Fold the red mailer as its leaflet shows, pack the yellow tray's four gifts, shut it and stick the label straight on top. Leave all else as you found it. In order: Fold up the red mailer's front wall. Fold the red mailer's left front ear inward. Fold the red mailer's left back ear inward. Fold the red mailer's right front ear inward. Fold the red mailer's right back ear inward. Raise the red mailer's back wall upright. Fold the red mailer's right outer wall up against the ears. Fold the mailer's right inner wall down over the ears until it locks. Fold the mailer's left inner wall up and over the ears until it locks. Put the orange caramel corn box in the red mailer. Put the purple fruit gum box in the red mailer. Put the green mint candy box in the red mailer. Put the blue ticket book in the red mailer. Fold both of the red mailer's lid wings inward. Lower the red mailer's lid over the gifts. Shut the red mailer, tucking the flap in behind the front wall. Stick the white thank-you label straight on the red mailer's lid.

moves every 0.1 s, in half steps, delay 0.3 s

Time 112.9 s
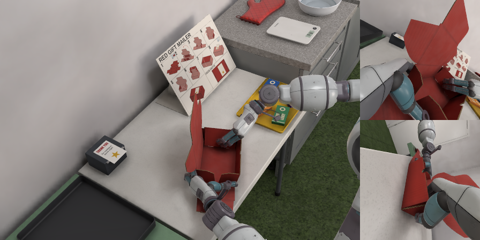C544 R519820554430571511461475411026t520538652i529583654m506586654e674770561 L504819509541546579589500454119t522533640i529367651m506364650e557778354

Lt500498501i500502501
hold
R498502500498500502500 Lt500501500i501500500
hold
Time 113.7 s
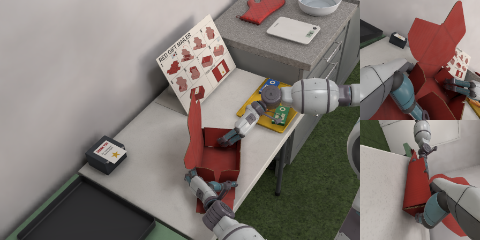C544 R520820555428569508462469413026t520538652i530582654m506585654e675772559 L504819509541546579589500454119t522532641i530367651m506365651e557778354

hold
hold
Lt500499501m500501500
Lt500499501i500501500
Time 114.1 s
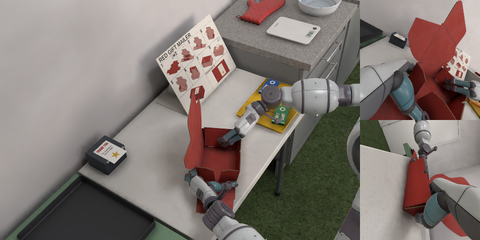C544 R520820555428569508462469413026t520538652i530582654m506585654e675772559 L504819509541546579589500454119t522532640i530368651m506365651e557778354

Lt500498501i500502501
R498500500501496496500t508529489 Lt499497502i500503502m500502501
R498498502503484483500 Lt500495503i500505503m500504502
R499498504505482481500 Lt500494503i500506503m500505503
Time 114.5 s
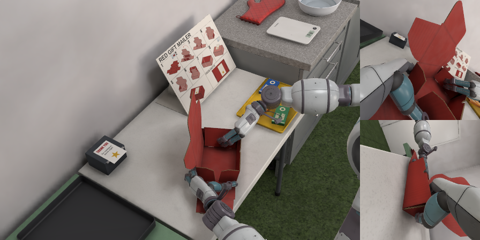C544 R520820555428569508462469413026t520538652i530582654m506585654e675772559 L504819509541546579589500454119t522530642i530368651m506366651e557778354

Lt500494502i500507503m500505502
R500502500 Lt500492503i500508503m500507502
Lt500500501i500495498m500496499
R500498500500500500500 Lt500497503i500487495m500492498
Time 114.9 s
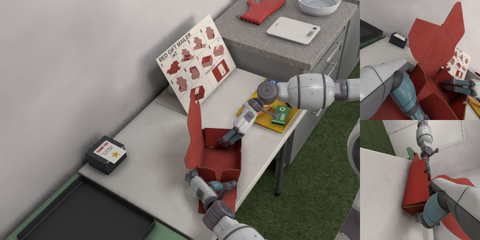C544 R520820555433574504466475409025t522538652i530582654m506584654e671768564 L504819509541546579589500454119t522525645i530372654m506369653e557778354

R500500500501496496500 Lt500502499i500482491m500488495
R500498502502492489500 L502500500t500505497i500485490m500489494
R499496504504488485500t504528490 Lt501510493i500486489m500489492
R501496504503486483500 Lt501511494i500489491m500489492
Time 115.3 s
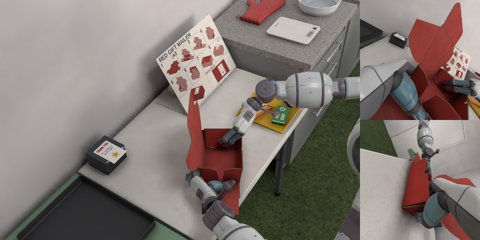C544 R520820555434575503468475409025t522538652i530582654m506584654e670768564 L504819509541546579589500454119t521521648i530373654m506369653e557778354

R500500502502480477500 Lt497511494i500490493m500489492
R499498504506476473500 Lt499511490i500491493m500489491
R497496505507474470500 Lt500510490i500490491m500489490
R498500502507474468500 Lt501507492i500491491m500492492
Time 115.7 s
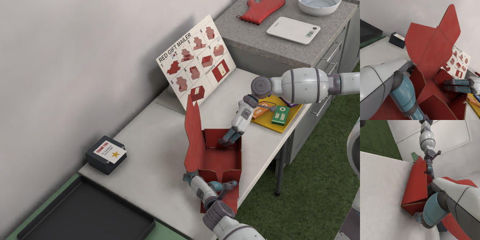C544 R521820555442581500474481405024t524538652i530582654m506583653e663764570 L504819508541546579589500454119t522530642i530352641m506353643e558778354

R498502502504480477500t500528490i500479493m500491497 Li500493493
R498500502502490488500t498525492i500482494m500493498 Li500497497
Rt498528490i500480493m500493498 Lt500501499i500500501
L500498500i500502502
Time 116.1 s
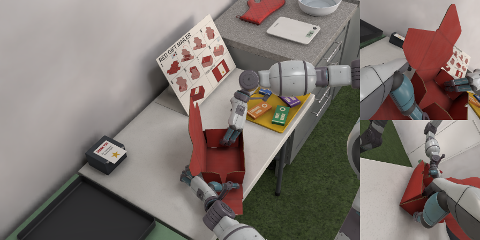C544 R521820556456590495486488402023t526538652i529582654m506581652e653759574 L504819508541546579589500454119t521542632i530342632m506341633e558778354

Rt498531489i500477492m500490498
hold
R502502498500502498500
R505502495500506498500 L498500500
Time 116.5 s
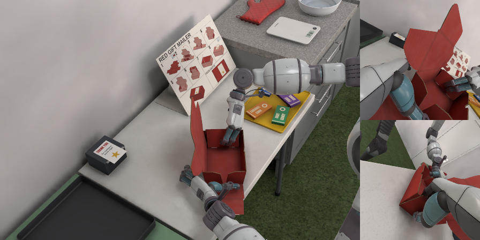C544 R521820556461592494490489401023t526538652i529582654m506580652e649758574 L504819508541546579589500454119t521544630i530340630m506339631e557778354

R511504492500512498500 L496502501500502500500
R518502489502518500500t498532488m501491497 L494500501500504500500
R526504484502526500500 L492502501500504500500
R529504479500530498500 L492502501500504500500
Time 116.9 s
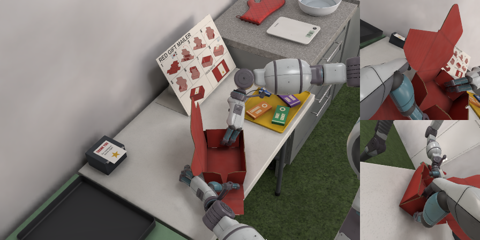C544 R522820556461592495487489401022t524537653i528580653m505580652e650758574 L504819508541546579589500454119t521544630i530340630m506339631e557778354

R531504479500532498500 L490500502500504500500
R531506477500532498500 L490498504500506500500
R528506475500532498500 L492502503500506500500
R524506474500530498500 L492502503500506500500
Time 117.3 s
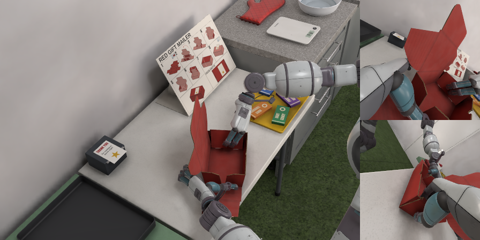C544 R526820553461592502470489405023t523537653i528580653m505581652e660759574 L502819509543546578587500451119t521544630i530340630m506339631e554776354

R521506478500524498500 L492502501
R515506483500518500500 L494500501500502500500
R510506488502512498500
R507506493502508498500 L498500500
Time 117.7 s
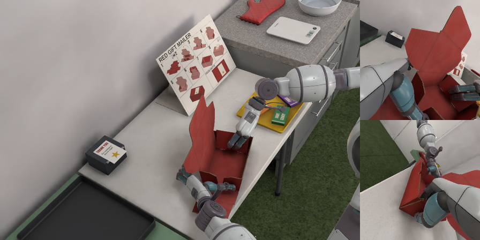C544 R531820548462592510451489413023t521537653i528579653m505581653e671760573 L501819509546546576585500448119t521544630i530340630m506339631e551775355

L498500500500502500500
hold
R500506500500502498500 L498500502
hold
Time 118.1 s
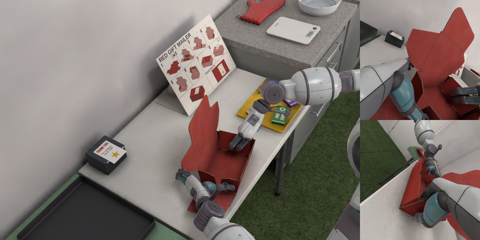C544 R533820546462592513445489417023t521537653i528579653m505581653e675761571 L500819509547546576585500447119t521544630i530340630m506339631e550775355

hold
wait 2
L497500492
L495498485
R500504500502504498500 L494498479
